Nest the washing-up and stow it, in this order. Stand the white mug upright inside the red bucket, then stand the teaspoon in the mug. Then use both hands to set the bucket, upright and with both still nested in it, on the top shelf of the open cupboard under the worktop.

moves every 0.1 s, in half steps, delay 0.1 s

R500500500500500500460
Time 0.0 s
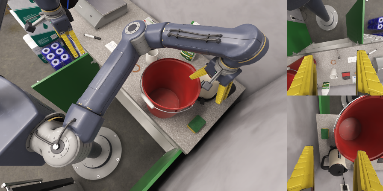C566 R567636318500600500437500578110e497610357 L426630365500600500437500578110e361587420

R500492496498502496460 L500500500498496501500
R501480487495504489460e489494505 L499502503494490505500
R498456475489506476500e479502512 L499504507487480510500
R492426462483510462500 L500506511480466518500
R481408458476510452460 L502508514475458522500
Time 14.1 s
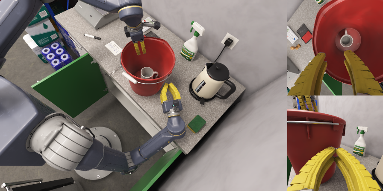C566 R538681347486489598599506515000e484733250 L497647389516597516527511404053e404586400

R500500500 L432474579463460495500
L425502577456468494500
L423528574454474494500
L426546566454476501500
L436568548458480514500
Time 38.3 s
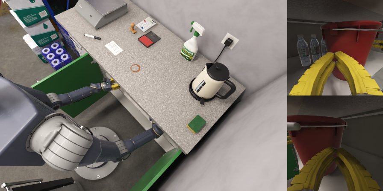C566 R526778356495494600599510505000e463739259 L460778401597492523523491403003e349739335

R433494418502500499540e422506428 L414492455499500498540
R430492422503500501540e420500433 L416492470499502498540
R429492424503500501540e424494433 L426492481501502497540
R435494428502500499534e433490438 L445494490502500499528
R443494436e443488447 L466496493
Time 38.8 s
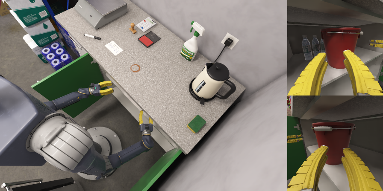C566 R507776335496494600599510504063e442739240 L440776393597492523522491403070e329740325

R459494453e461490463 L486498498
R473498473
R488500488
hold
R500500500
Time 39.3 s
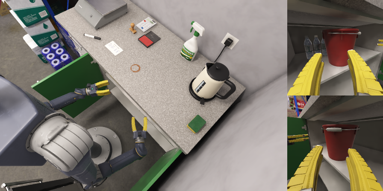C566 R500775327496493600599510505070e436737234 L438775393597492523522492403071e327740324

hold
hold
hold
hold
hold
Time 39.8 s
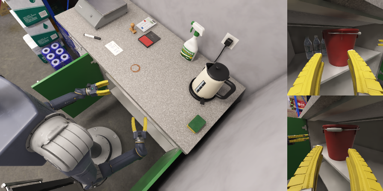C566 R500775328496493600599510505070e436737234 L438775393597492523522492403071e328740324

hold
hold
hold
hold
hold
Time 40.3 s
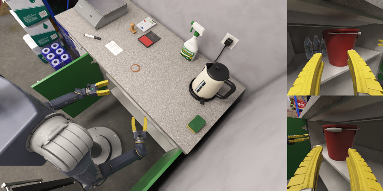C566 R500775328496493600599510505070e436737234 L438775393597492523522492403071e328740324

done
